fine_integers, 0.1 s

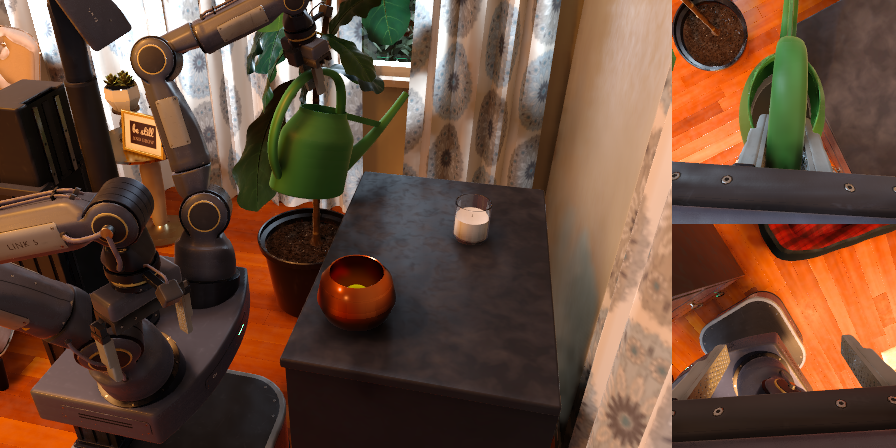R 219 -310 887, 0 0 -100, -42 -91 0, 110. L 253 444 1006, 14 24 -96, 85 -53 -1, 26. Camera 633 -862 1494, -21 82 -54, 97 24 -1
21899,-30996,88662,30656,-6810,2,11000,25316,44371,100569,-26101,-14387,-3585,2595

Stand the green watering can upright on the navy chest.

21886,-30993,88670,30662,-6813,-7,11000,30414,44679,102995,-26058,-14180,-4052,0
